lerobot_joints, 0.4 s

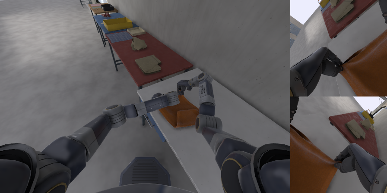R joints 22 51 -8 42 38 -72 -61, 651 -290 865, 0 0 -100, 76 65 0, 0, tips 15 35 125, 22 50 125, 2 49 124, -12 47 122, -28 49 110. L joints -21 56 -65 54 12 -91 95, 528 -105 865, 0 0 -100, -89 -45 0, 2, tips 16 -35 125, 21 -52 126, 4 -52 126, -13 -47 122, -27 -49 110. Torso joints 627. Base. Head 0 52. Camera 111 -2 1482, 62 0 -79, 0 -100 0
{"right_j1.pos": 21.6, "right_j2.pos": 50.6, "right_j3.pos": -8.3, "right_j4.pos": 42.1, "right_j5.pos": 38.4, "right_j6.pos": -72.5, "right_j7.pos": -61.1, "right_grip.pos": 0, "right_thumb_x.pos": 15.0, "right_thumb_y.pos": 35.5, "right_thumb_z.pos": 124.7, "right_index_x.pos": 21.9, "right_index_y.pos": 49.5, "right_index_z.pos": 125.4, "right_middle_x.pos": 2.0, "right_middle_y.pos": 48.6, "right_middle_z.pos": 124.2, "right_ring_x.pos": -12.3, "right_ring_y.pos": 46.8, "right_ring_z.pos": 121.7, "right_little_x.pos": -27.8, "right_little_y.pos": 49.2, "right_little_z.pos": 109.7, "left_j1.pos": -20.5, "left_j2.pos": 56.2, "left_j3.pos": -64.9, "left_j4.pos": 53.7, "left_j5.pos": 11.9, "left_j6.pos": -90.5, "left_j7.pos": 95.0, "left_grip.pos": 2, "left_thumb_x.pos": 15.9, "left_thumb_y.pos": -35.1, "left_thumb_z.pos": 124.7, "left_index_x.pos": 20.9, "left_index_y.pos": -52.5, "left_index_z.pos": 126.3, "left_middle_x.pos": 3.8, "left_middle_y.pos": -52.4, "left_middle_z.pos": 126.1, "left_ring_x.pos": -12.5, "left_ring_y.pos": -47.2, "left_ring_z.pos": 121.9, "left_little_x.pos": -27.1, "left_little_y.pos": -48.7, "left_little_z.pos": 109.5, "t1.pos": 627.4, "forward.pos": 0.0, "left.pos": 0.0, "turn_left.pos": 0.0, "pan.pos": 0.0, "tilt.pos": 51.6}

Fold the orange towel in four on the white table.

{"right_j1.pos": 24.4, "right_j2.pos": 48.8, "right_j3.pos": -9.2, "right_j4.pos": 52.4, "right_j5.pos": 41.0, "right_j6.pos": -77.3, "right_j7.pos": -57.1, "right_grip.pos": 0, "right_thumb_x.pos": 20.8, "right_thumb_y.pos": 78.5, "right_thumb_z.pos": 100.8, "right_index_x.pos": 17.5, "right_index_y.pos": 24.8, "right_index_z.pos": 112.8, "right_middle_x.pos": 5.0, "right_middle_y.pos": 38.8, "right_middle_z.pos": 118.9, "right_ring_x.pos": -12.3, "right_ring_y.pos": 47.2, "right_ring_z.pos": 121.6, "right_little_x.pos": -27.7, "right_little_y.pos": 49.2, "right_little_z.pos": 109.7, "left_j1.pos": -19.0, "left_j2.pos": 59.0, "left_j3.pos": -66.9, "left_j4.pos": 60.3, "left_j5.pos": 11.1, "left_j6.pos": -96.5, "left_j7.pos": 94.3, "left_grip.pos": 0, "left_thumb_x.pos": 21.0, "left_thumb_y.pos": -78.5, "left_thumb_z.pos": 100.7, "left_index_x.pos": 18.7, "left_index_y.pos": -26.2, "left_index_z.pos": 113.1, "left_middle_x.pos": 5.1, "left_middle_y.pos": -39.3, "left_middle_z.pos": 118.6, "left_ring_x.pos": -12.5, "left_ring_y.pos": -47.1, "left_ring_z.pos": 121.9, "left_little_x.pos": -27.5, "left_little_y.pos": -49.2, "left_little_z.pos": 109.1, "t1.pos": 627.1, "forward.pos": 0.0, "left.pos": -0.1, "turn_left.pos": 0.0, "pan.pos": -0.1, "tilt.pos": 51.6}
